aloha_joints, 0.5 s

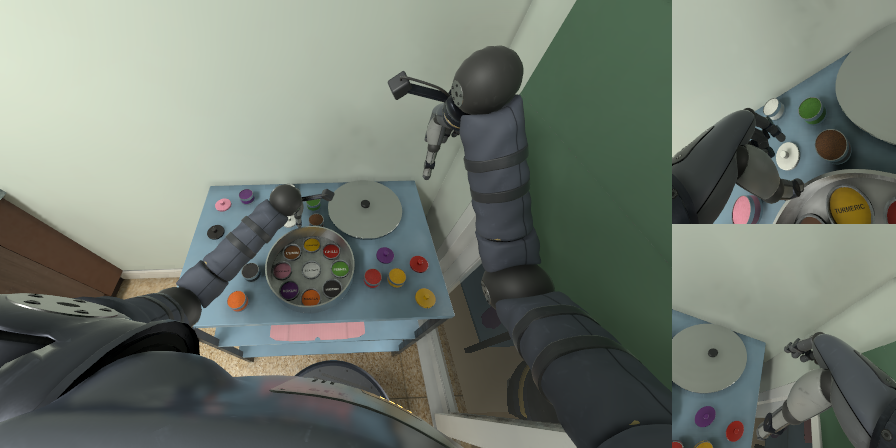R joints 52 1 -29 103 8 -115 32, 574 -54 372, 0 0 -100, 100 0 0, 96, tips 15 -12 123, 21 106 124, 4 106 125, -13 107 122, -28 104 102. L joints 15 24 -23 98 -1 -79 53, 548 266 82, 1 0 -100, -89 -46 -1, 38, tips 15 -11 125, 15 -83 125, 6 -44 75, -10 -40 66, -21 -39 59. Torso joints 839. Base. Camera 120 20 719, 55 15 -82, 27 -96 0
[0.259, 0.424, -0.409, 1.718, -0.017, -1.375, 0.922, 0.39, 0.015, -0.011, 0.125, 0.015, -0.083, 0.125, 0.006, -0.044, 0.075, -0.010, -0.040, 0.066, -0.021, -0.039, 0.059, 0.901, 0.010, -0.508, 1.791, 0.146, -2.008, 0.554, 1.00, 0.015, -0.012, 0.123, 0.021, 0.106, 0.124, 0.004, 0.106, 0.125, -0.013, 0.107, 0.122, -0.028, 0.104, 0.102, 0.839, 0.000, 0.000, 0.000]

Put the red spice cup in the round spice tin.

[0.019, 0.374, -0.521, 2.040, -0.237, -1.562, 1.085, 0.39, 0.015, -0.011, 0.125, 0.016, -0.084, 0.125, 0.006, -0.044, 0.075, -0.010, -0.041, 0.066, -0.021, -0.039, 0.059, 0.902, 0.010, -0.508, 1.793, 0.146, -2.009, 0.554, 1.00, 0.015, -0.012, 0.123, 0.021, 0.106, 0.124, 0.004, 0.106, 0.125, -0.013, 0.107, 0.122, -0.028, 0.104, 0.102, 0.838, 0.000, 0.000, 0.000]
